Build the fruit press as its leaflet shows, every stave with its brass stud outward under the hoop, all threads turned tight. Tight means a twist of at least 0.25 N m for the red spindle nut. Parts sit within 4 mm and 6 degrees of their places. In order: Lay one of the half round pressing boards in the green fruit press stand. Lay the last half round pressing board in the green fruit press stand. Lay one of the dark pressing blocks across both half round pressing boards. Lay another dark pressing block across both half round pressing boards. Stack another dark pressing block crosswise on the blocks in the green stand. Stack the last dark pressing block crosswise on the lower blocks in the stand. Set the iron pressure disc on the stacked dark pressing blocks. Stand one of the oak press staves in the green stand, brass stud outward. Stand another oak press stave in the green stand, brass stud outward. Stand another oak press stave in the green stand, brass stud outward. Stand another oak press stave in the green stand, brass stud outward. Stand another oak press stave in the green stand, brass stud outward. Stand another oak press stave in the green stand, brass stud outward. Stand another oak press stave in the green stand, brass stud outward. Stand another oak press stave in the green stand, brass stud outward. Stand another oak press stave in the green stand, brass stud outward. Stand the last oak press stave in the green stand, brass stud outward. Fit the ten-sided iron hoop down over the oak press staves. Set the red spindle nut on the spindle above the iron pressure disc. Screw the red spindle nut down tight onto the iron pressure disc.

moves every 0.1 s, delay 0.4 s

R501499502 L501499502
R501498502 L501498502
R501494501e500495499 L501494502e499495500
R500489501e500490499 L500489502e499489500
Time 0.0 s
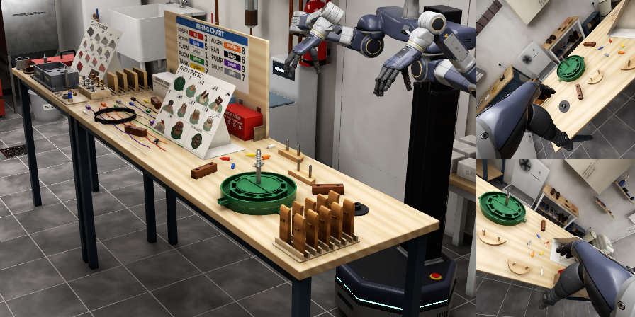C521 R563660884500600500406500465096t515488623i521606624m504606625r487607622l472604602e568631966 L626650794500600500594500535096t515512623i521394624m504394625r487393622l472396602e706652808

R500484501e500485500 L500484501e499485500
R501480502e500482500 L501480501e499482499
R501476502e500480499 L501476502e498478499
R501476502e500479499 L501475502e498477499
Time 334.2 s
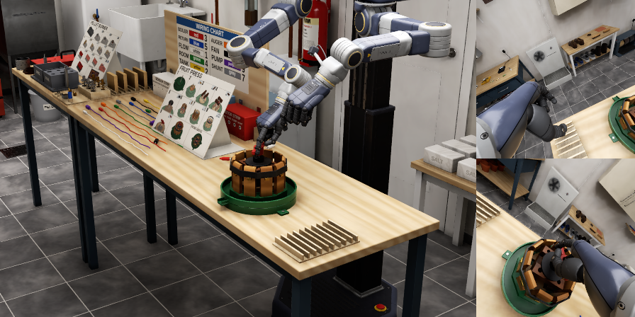C521 R528693778500600500416500446000t533578595i530611621m505540564r490538559l478537555e506634858 L540650708485596522584500554031t515485624i515422625m506457574r490459566l479461560e641599744

R516500530e497506512
R527500521i499500500e505507500
R532500510e511506489
R533500497e516504479
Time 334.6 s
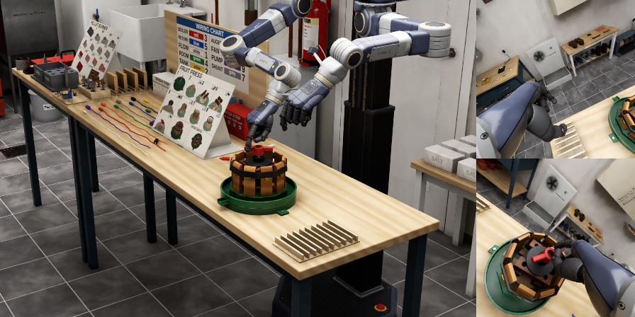C521 R520693788500600500416500446000t533578595i530611621m505540564r490538559l478537555e498635868 L540650708486596522585500553031t515485624i515422625m506457574r490459566l479461560e641599744

R529500485e519501473
R519501475i501498500e518498473
R508500470e516495476
R494499470i502498500e510493483
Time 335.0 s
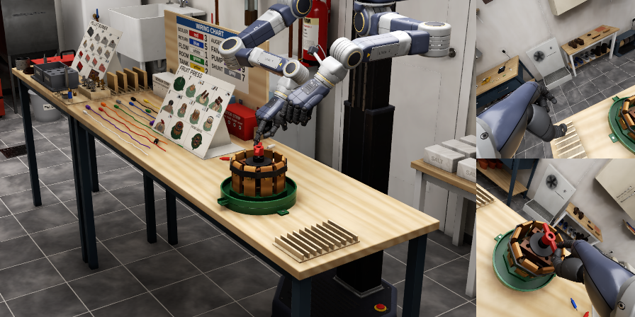C521 R530693797500600500416500446000t533578595i528613621m505540564r490538559l478537555e500638870 L540649708485596522584500554031t515485624i515422625m506457574r490459566l479461560e641599744

R483499474i502498500e503492491
R473500484e495494500
R467500495i501500500e489496509
R468500509i500500499e484499518
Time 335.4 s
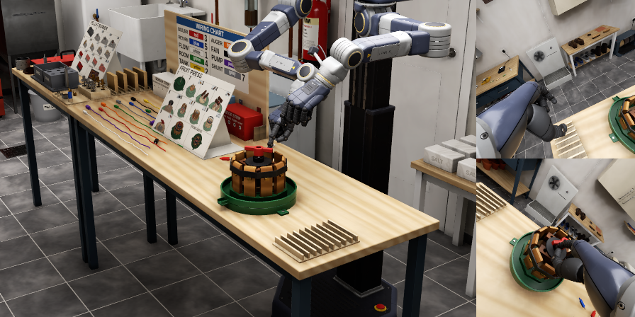C521 R539694786500600501416500446000t533578595i527610621m505540564r490538559l478537555e507637858 L540650708485596522584500554031t515485624i515422625m506457574r490459566l479461560e641600744

R473499521i500501500e482502523
R484500530i499501500e484505526
R495500534i498501500e488506525
R509500532i498501500e494506518
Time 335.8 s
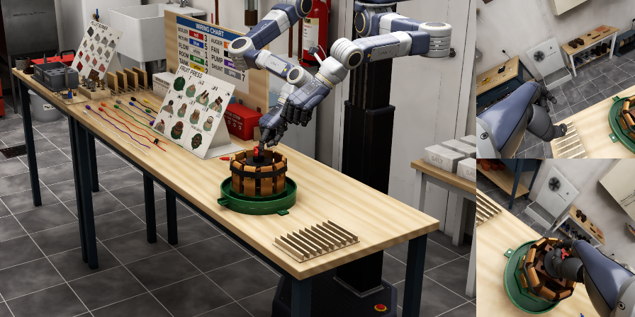C521 R528694778500600501416501446000t533578595i529606622m505540564r490538559l478537555e506635858 L540650708485596522584500553031t515485624i515422625m506457574r490459566l479461560e641599744

R520500527i498501500e500507508
R529500517i499501500e507507496
R533500505e513506485
R532501492e517503476
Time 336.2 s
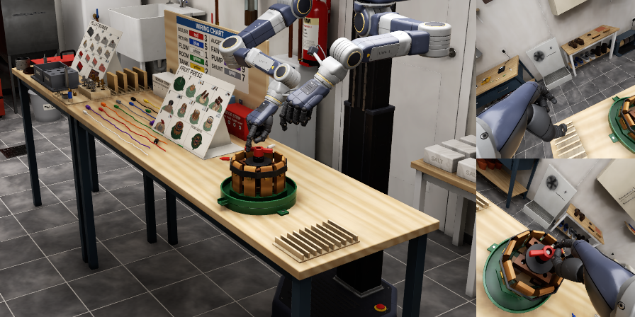C521 R520694789500600500416500446000t533578595i530608621m505540564r490538559l478537555e499636870 L540650708486596522585500553031t515485624i515422625m506457574r490459566l479461560e641599744

R526501481e519500473
R515500473i501499501e517495474
R503499469i502499501
R489499471
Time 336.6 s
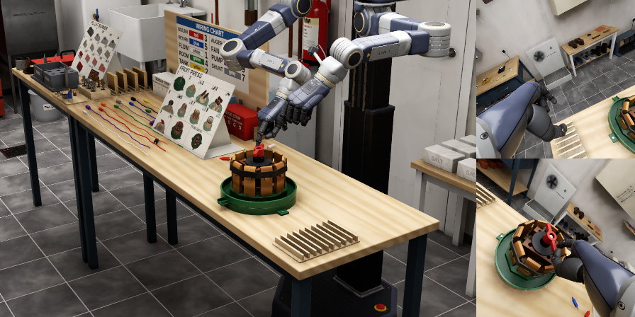C521 R531694796500600500416500446000t533578595i528611621m505540564r490538559l478537555e501639869 L540650708486596522584500554031t515485624i515422625m506457574r490459566l479461560e641600744

R479499477i502501500
R475500487i502501499
R475500497i501502499
R481499504
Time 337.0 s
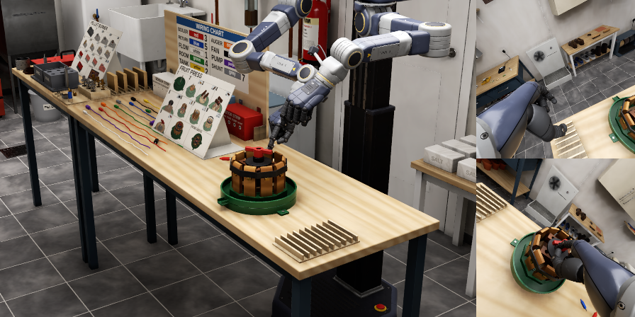C521 R538695785500600501416501446000t533578595i528609622m505540564r490538559l478537555e508638858 L541650708485596522584500554031t515485624i515422625m506457574r490459566l479461560e641599744

R488499507i499503499e492497506
R495500506
Ri499502499
Ri499502499
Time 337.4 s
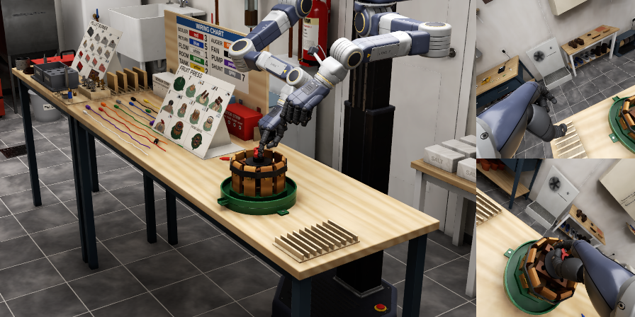C521 R528695778500600501416501446000t533578595i530608622m505540564r490538559l478537555e507637858 L540650708486596522585500553031t515485624i515422625m506457574r490459566l479461560e641599744

Ri498501499
R500499502
R498499503
R496499505i499500500
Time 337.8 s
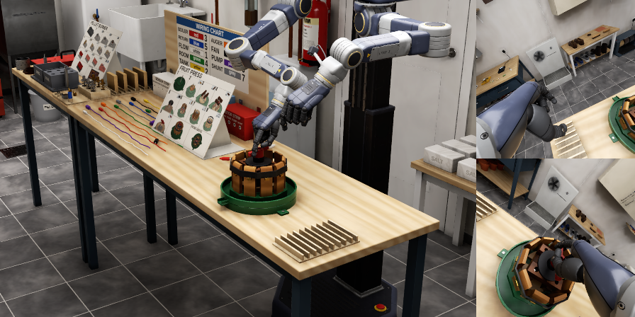C521 R525695779500600500416500446000t533578595i530610621m505540564r490538559l478537555e505636860 L540650708485596522584500553031t515485624i515422625m506457574r490459566l479461560e641599744

R496499505
R496499505i499499501
R496499506
R496500506
